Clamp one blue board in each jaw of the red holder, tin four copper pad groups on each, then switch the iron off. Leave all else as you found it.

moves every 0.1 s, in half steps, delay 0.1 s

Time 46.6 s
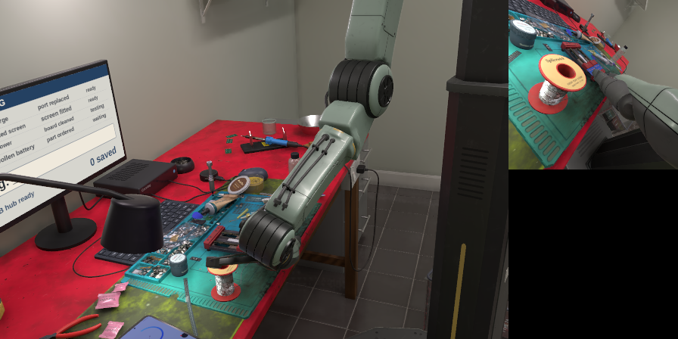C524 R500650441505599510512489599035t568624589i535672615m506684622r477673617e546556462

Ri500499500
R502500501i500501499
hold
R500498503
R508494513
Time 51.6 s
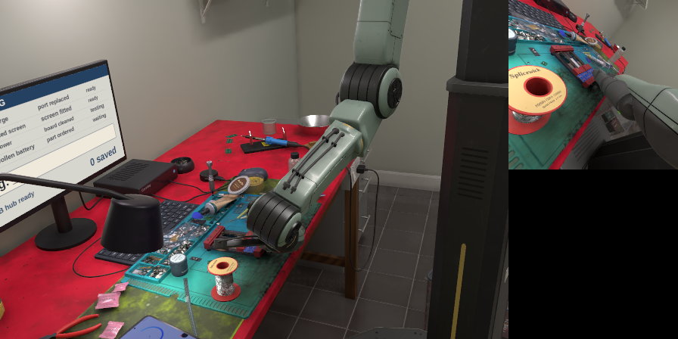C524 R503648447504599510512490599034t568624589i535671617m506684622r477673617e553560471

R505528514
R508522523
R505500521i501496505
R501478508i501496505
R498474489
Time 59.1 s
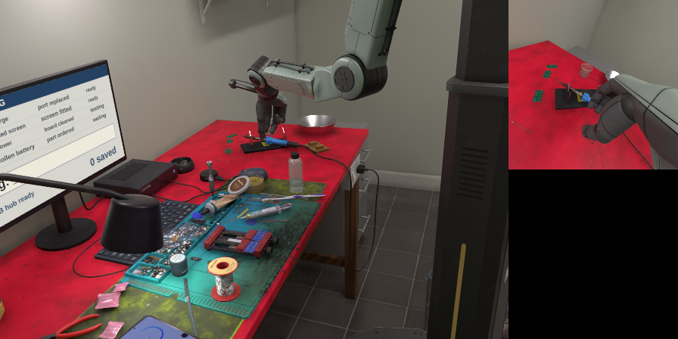C524 R502624616483598508540499591038t520527649i531585650m508585650r487548580e553560513

R515506592503506507500
R514506577503504507500
R508504553
R505500534502502501500
R501500516
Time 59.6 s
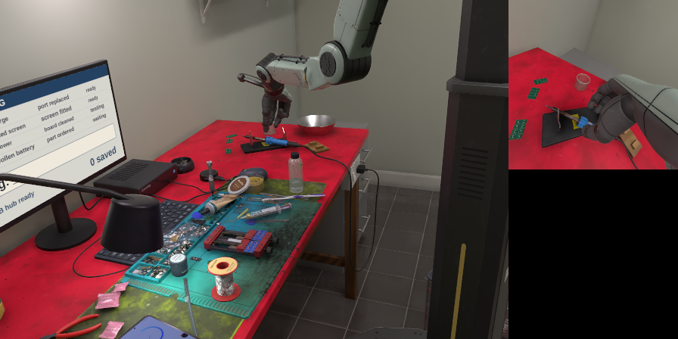C524 R505626633479597509543501590038t520528649i531585650m508585650r487548580e550555525

hold
hold
hold
R498506499500496500500
R496514499500492497500
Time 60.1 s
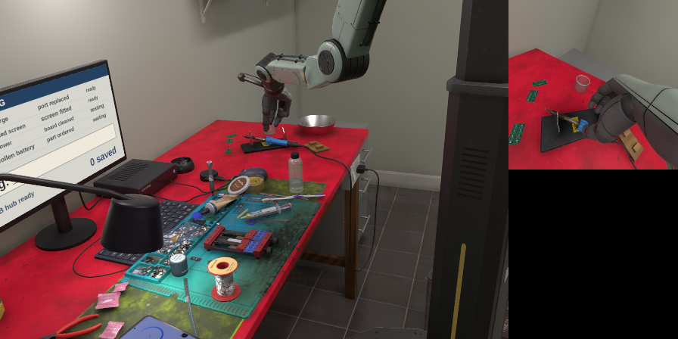C524 R505626635479597510543500590038t520528649i531585650m508585650r487548580e549554527

R496524499500490497500
R494534501500490497500
R497540500500492497500
R500538500
R502534497500498500500
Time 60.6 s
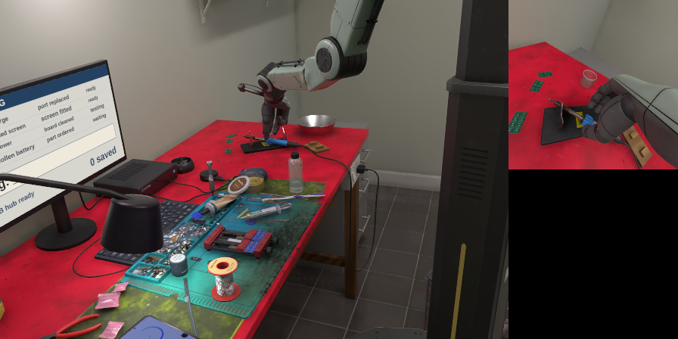C524 R504635635482598507536500593038t520528649i531585650m508585650r487548580e548553529

R502528497
R503518500
R502508501
R501508498
hold
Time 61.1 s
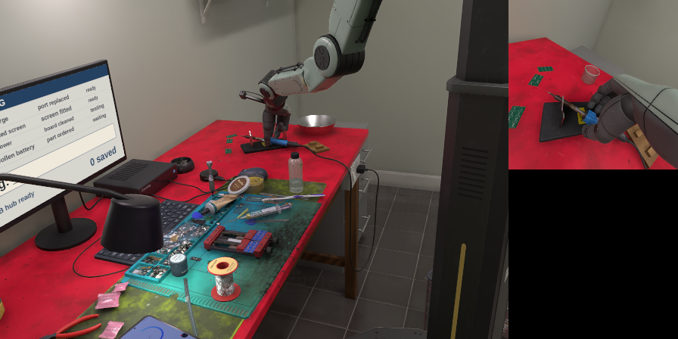C524 R504639635482598508535499594038t520528649i531585650m508585650r487548580e547552531

hold
Rt500502500i500498500m500498500
Rt500506500i500495500m500495500
R502506497m500495500
Rt500505500i500495500m500495500
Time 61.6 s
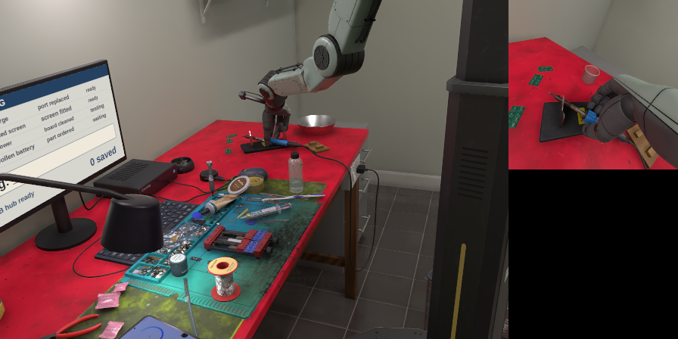C524 R504639635482598508535499594032t520531649i531582650m508581650r487548580e547552531

Rt500505500i500495500m500495500
Rt500505500i500495500m500495500
Rt500501500i500495500m500495500
Rt500502500i500499500m500499500
Rt501511497i499496499m500496498r500500498
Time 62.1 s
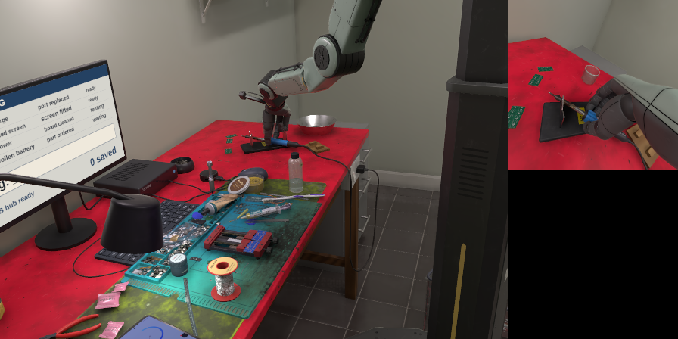C524 R504639635482598508535499594023t520534649i531576650m508575650r487548580e547552531

Rt502522493i499492497m500492496r500500496
Rt502527491i498488496m499489495
Ri498487496m499489495r500500496
Ri498486496m499487495r500500497
Rr500500497
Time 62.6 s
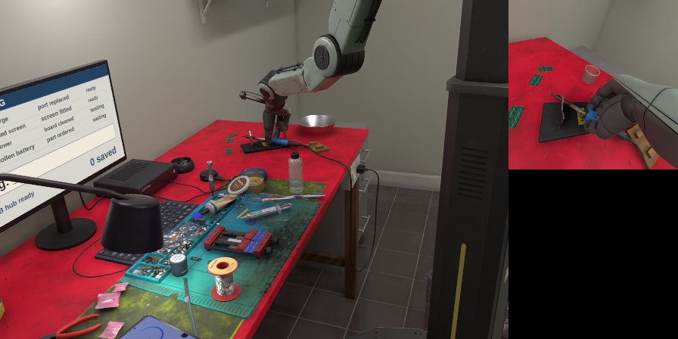C524 R504639635482598507535499594019t520538648i530576650m508575650r486549576e547552531

Rr500500497
hold
Ri498489496m500488495r500496498
hold
Rr501496498
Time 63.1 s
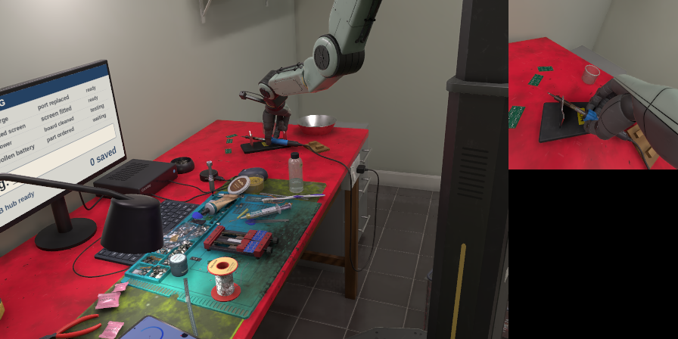C524 R504639635482598507535500594019t520538648i531576650m508575650r486546573e547552531

Rm499490496r501496498
Rr502497497
Rr501499498
hold
hold
